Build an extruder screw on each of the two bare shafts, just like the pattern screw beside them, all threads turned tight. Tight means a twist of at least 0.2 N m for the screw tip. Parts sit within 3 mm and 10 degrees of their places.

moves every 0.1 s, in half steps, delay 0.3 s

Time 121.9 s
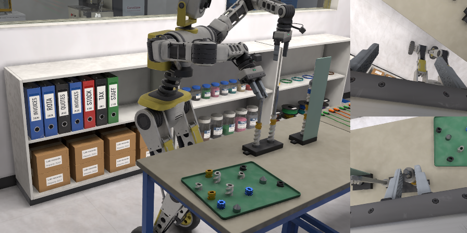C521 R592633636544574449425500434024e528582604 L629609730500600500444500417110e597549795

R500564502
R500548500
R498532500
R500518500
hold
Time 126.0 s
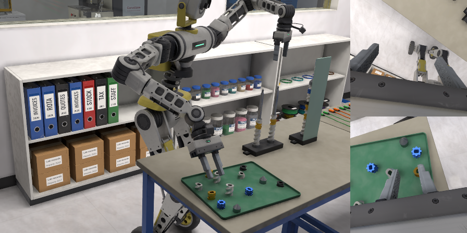C521 R539671542536575444416500446036e460596595 L629609730500600500444500417110e596549795

R500500498
hold
hold
R500522500e512498496
R500544500
R500550498
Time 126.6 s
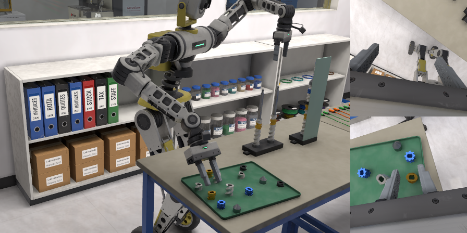C521 R538673539537574444416500445036e460596595 L629609730500600500444500417110e596549795

R500548500
R500534500
R500520500
R500508500
hold
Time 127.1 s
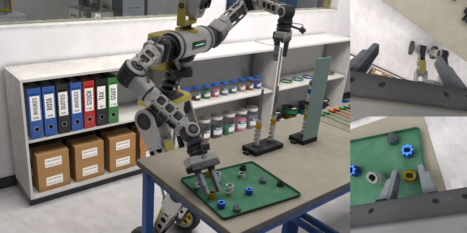C521 R538684539537574444416500445036e465600593 L629609730500600500444500417110e597549795

hold
R500500500500500502464
hold
R500500500500500500500
hold
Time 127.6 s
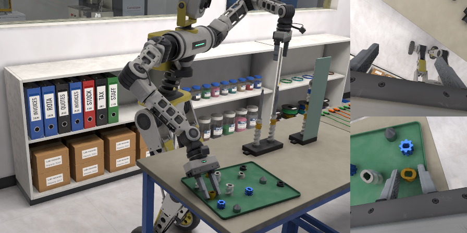C521 R538685539536574444416500445034e466600593 L629609730500600500444500417110e597549795

R500498500
R500486500
R500470500
R504450504
R512434508
R530422521
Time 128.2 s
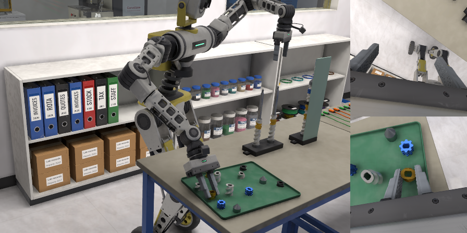C521 R538683539536574444416500445025e465599594 L629609730500600500444500417110e597549795

R547418533
R557422545498500498500
R561426553494500496500
R561430557492500494500e522488492
R559432561490500494500e528488491
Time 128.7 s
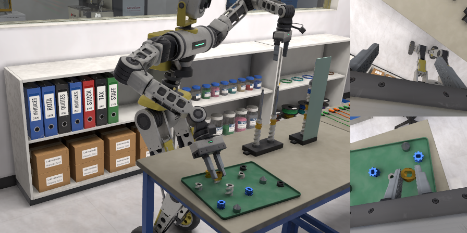C521 R545664544537574444416500445025e462594594 L629609730500600500444500417110e597549795

R557434565490500494500e534486489
R557438571490500494500
R555440573492498494500
R553442575492494494500
R550444579494492494500
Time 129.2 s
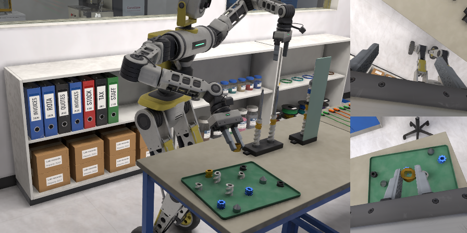C521 R561645561540567438416500445025e470591592 L629609730500600500444500417110e597549795

R548446583496490496500
R548450585498490500500e562480497
R546452587500490500500e568474501
R544454591504488502500e568472505
R540456593506488504500e570474509
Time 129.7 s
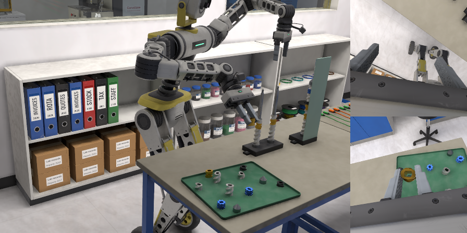C521 R575630582547562437420500440025e484588590 L629609730500600500444500417110e597549795

R540460595506488506500e574472513
R538464597506488506500e576470519
R536468597508488508500e576470525
R536472599508490508500e581474530
R536480601508490508500e583476538
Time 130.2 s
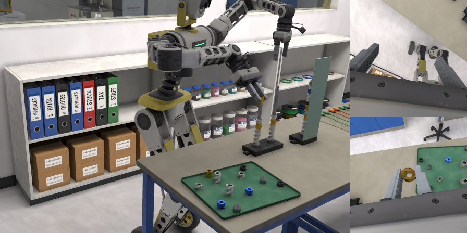C521 R586619608551566445427500432025e504581593 L629609730500600500444500417110e597549795

R536488601508490508500
R532496589506492506500
R529504575504494504500
R523508554502496502500
R517508534
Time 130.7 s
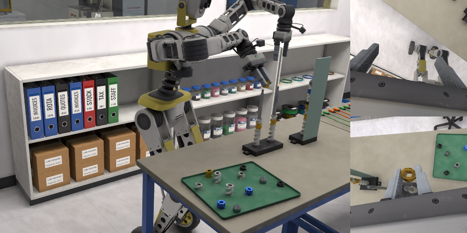C521 R595613635551573454433500425025e525575604 L629609730500600500444500417110e597549795

R508506516500498500500
hold
hold
hold
R530500511
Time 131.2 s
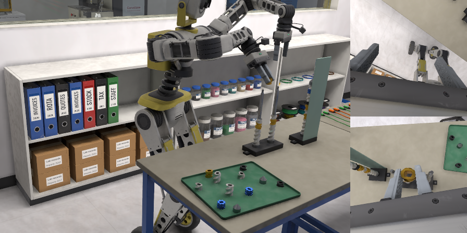C521 R600614645551574456435500424025e532575609 L629609730500600500444500417110e597549795

R558502521
R556506521500500500500
R536506513
R518508506
R506514502
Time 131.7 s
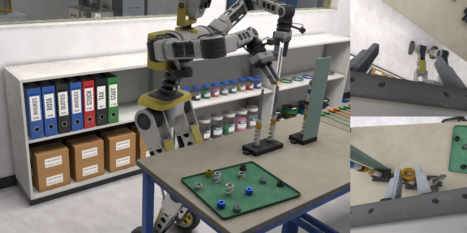C521 R609615648550575457435499424025e538576614 L629609730500600500444500417110e597549795

R500518500
R498522500
R500526500
R500534500
R500548500
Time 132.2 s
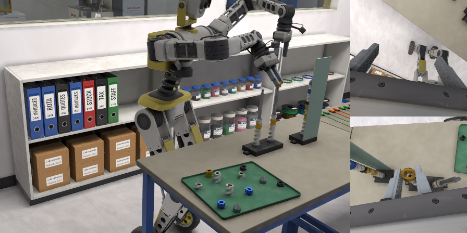C521 R611619649551574457436500424025e540578615 L629609730500600500444500417110e597549795

R500564500e504526500
R500580500
R500588500
R500578500
R500560500
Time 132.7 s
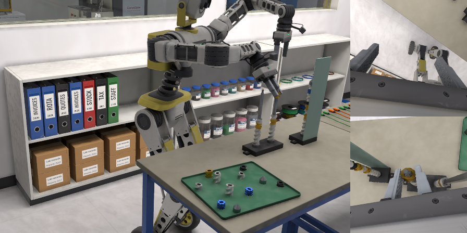C521 R611634649551574457436500424025e541585615 L629609730500600500444500417110e597549795

R500538500
R500520500
R500508500
hold
hold
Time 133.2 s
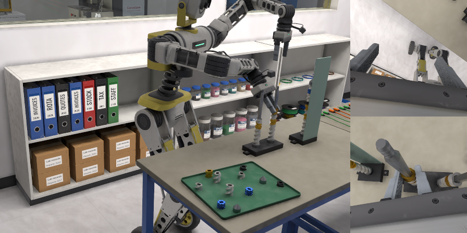C521 R611649649551574457436500424025e542593616 L629609730500600500444500417110e597549795

hold
R500500500500500500511
hold
hold
hold
R492494506
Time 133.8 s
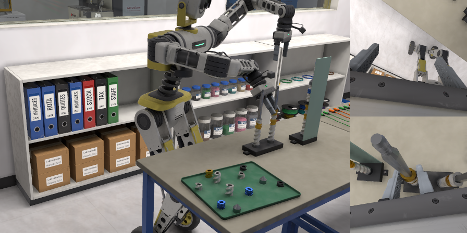C521 R611649649551574457436500424036e541593616 L629609730500600500444500417110e597549795

R480484516
R462476519500502500500
R442474513500506500500
R424482495502512500500e482486478
R411498474502516502500
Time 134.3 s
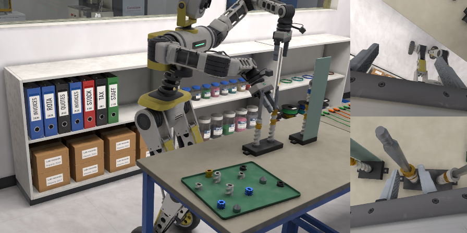C521 R607646652551574457435500424036e541592615 L629609730500600500444500417110e597549795

R407512456504522506500
R407522444510526510500
R413526436514526514500
R417528430514528514500
R425530425514530510500e415506454
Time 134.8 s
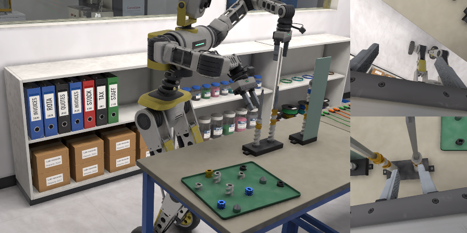C521 R584646644541578453424501435036e531592606 L629609730500600500444500417110e597549795

R430530421512530508500
R436530419508532506500
R440532417504532504500
R444532413500530502500
R448530409494530500500
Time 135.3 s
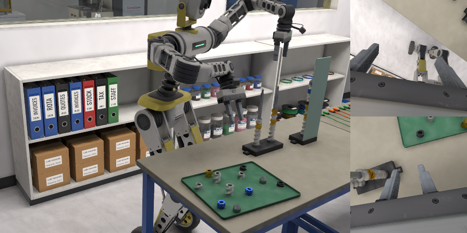C521 R566653626523586454411501455036e512594595 L629609730500600500444500417110e596549795

R452530407490530498500e436504493
R456532407486528496500e446504497
R458532405482526496500e454506499
R456534407480526498500e466508501
R458530415482522498500
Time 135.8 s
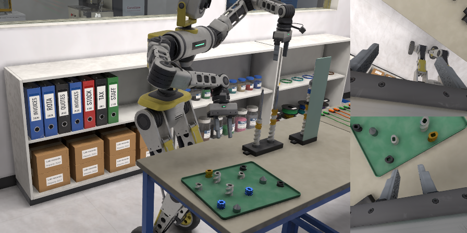C521 R550662599509583445401500485036e488597590 L629608730500600500444500417110e597549795

R463526427486516500500
R467522445492512500500
R475516462496508500500
R484510480500504500500
hold
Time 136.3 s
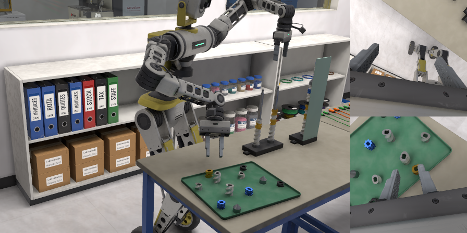C521 R540670578498575433400500503036e480599591 L629609730500600500444500417110e597549795

R498500498
hold
hold
R500520500
R500542500
R498552500
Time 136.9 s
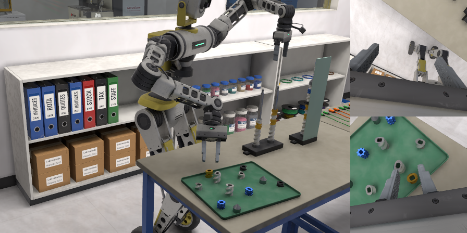C521 R538671575497575433400500505036e478599591 L629609730500600500444500417110e597549795

R498546500
R500534502
R500522502
hold
hold
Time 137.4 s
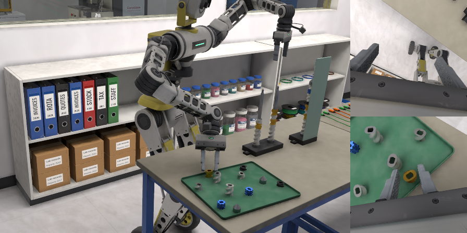C521 R537682575497575433400500505036e481604592 L629609730500600500444500417110e597549795

hold
R500500500500500500464
hold
hold
hold
R500492500
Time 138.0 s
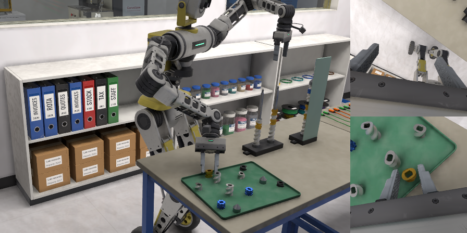C521 R537684575497575433400500505025e481604592 L629609730500600500444500417110e597549795

R500480500e500486498
R502460498
R504440498
R514424496500496500500
R532414493500488500500
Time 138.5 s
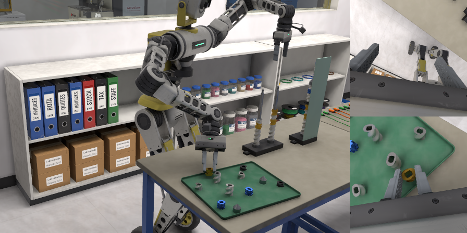C521 R538679575497575433400500505025e481602591 L629609730500600500444500417110e597549795

R544414491498478500500
R550422493498470500500
R552430495500466500500
R552438497500464500500
R550444501500462500500e492476500
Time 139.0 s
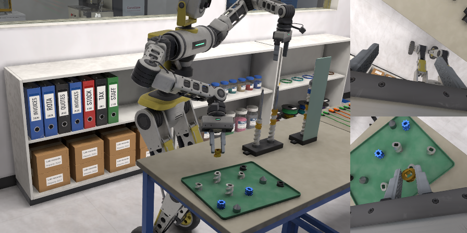C521 R546658574507574433401500490025e477595591 L629609730500600500444500417110e597549795

R546448503500462500500
R544448507500464500500
R544452509500464500500
R542454513500464498500
R540454515500464498500
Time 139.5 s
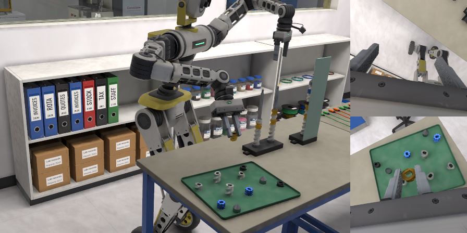C521 R559642574529575440410500457025e474589591 L629609730500600500444500417110e597548795

R538454519500462500500
R536454523500462500500
R533458527500464500500
R531458531500464498500
R529460535500464498500
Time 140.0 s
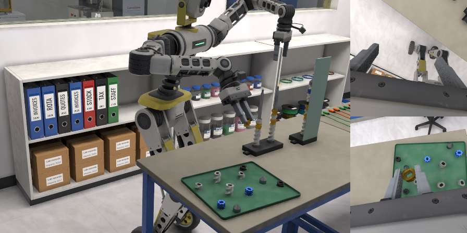C521 R570630579548575453430500429025e473586591 L629609730500600500444500417110e597548795

R527462539500464500500e504482502
R525466544500462500500
R521466548500462500500
R517468554500464500500
R517472558500464500500
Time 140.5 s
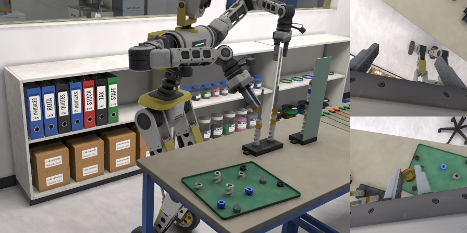C521 R578620589561574472458500409025e473583592 L629609730500600500444500417110e597549795

R515474562500462500500
R513480566500462500500
R515484570502464500500
R517490576502464500500
R521496574500466500500
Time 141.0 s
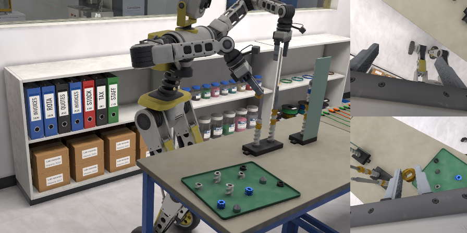C521 R581613603567574492488499401025e475581591 L629609730500600500444500417110e597549795

R525506568500470500500e538490499
R525508554500476500500
R523508538500484500500
R514508522500490500500
R506504508
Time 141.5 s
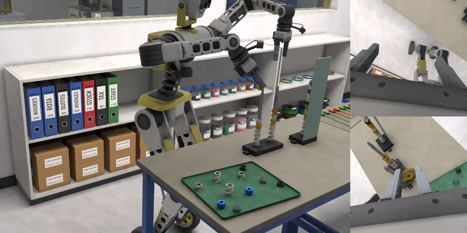C521 R588612623565574514521500402025e484579591 L629609730500600500444500417110e597549795

hold
hold
R509500530
R517502558
R517504558
R511508538
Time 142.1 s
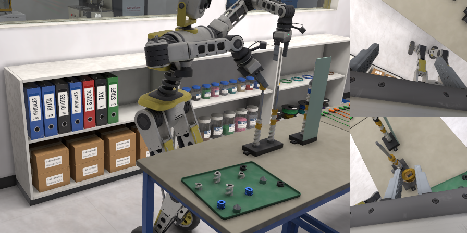C521 R590613627565574516525500403025e489579591 L629609730500600500444500417110e597549795

R504512518
R502514506
R500518502
R500522500
R500528500
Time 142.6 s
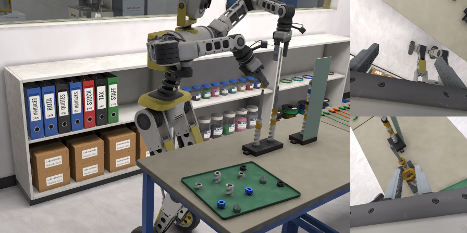C521 R593615638565574516525500403025e495578592 L629609730500600500444500417110e597549795

R500534500
R498548500e500514498
R500562498e498520496
R500580498e504532498
R500590500e506540498
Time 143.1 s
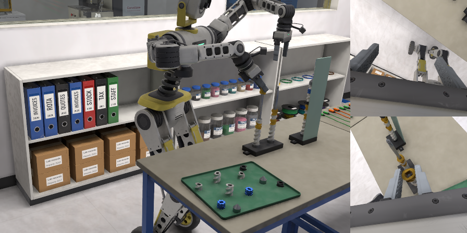C521 R593621638565575516525500403025e496581591 L629609730500600500444500417110e597549795

R500580500
R500558500
R500536500
R500522500
hold
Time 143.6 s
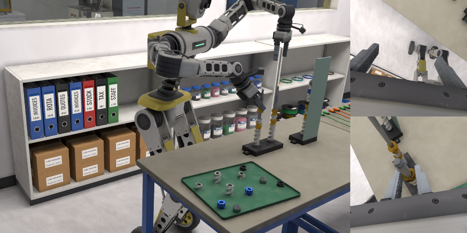C521 R593643638565574517525500403025e497591591 L629609730500600500444500417110e597549795

R500502500
hold
hold
R500500500500500500511
hold
hold
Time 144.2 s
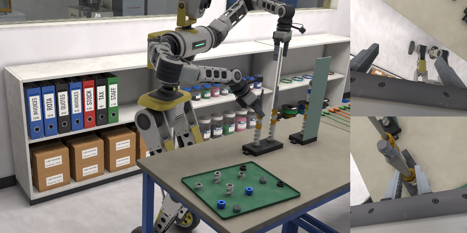C521 R593647638565574516525500403025e497592591 L629609730500600500444500417110e597549795

hold
R492494498
R476484492
R464474483500504500500
R457474471500512500500
R463484461502522500500
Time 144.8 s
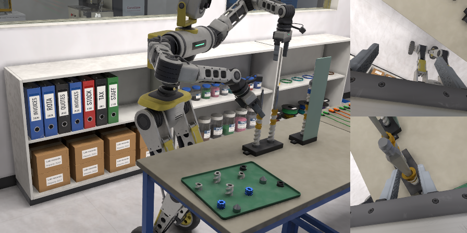C521 R591646637565574516525500403036e495592591 L629609730500600500444500417110e597549795

R473502453502530500500e462498499
R483518450500534500500
R489522454500536500500
R489524460500538500500
R489526462500538500500
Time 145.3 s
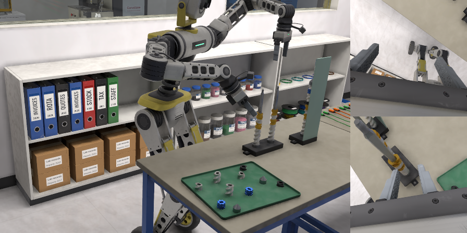C521 R582644626567574503504500400036e483591590 L629609730500600500444500417110e597549795

R491528464500536500500
R493528466498536500500
R493526468498538502500
R491526468500538500500
R491526468500536500500e522510502
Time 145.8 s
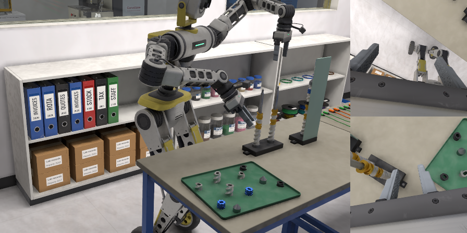C521 R580651616564574480470500405036e484596590 L629609730500600500444500417110e597549795

R491528468500536500500
R493528470500536500500
R491530470500538500500
R491530468500538500500
R489530468500536502500
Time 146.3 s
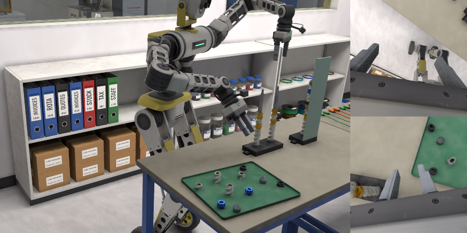C521 R578658608553574459439500421036e490601591 L629609730500600500444500417110e597549795

R489532468500536502500
R489534466500536500500
R487534466500534500500
R487530468500530500500
R489526472500524500500e512508504
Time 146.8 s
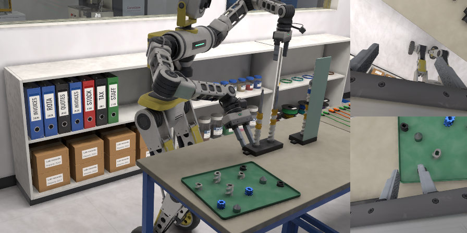C521 R575667599536575444416500446036e496607593 L629609730500600500444500417110e597549795

R492520478498516500500
R494512486498510500500
hold
hold
hold
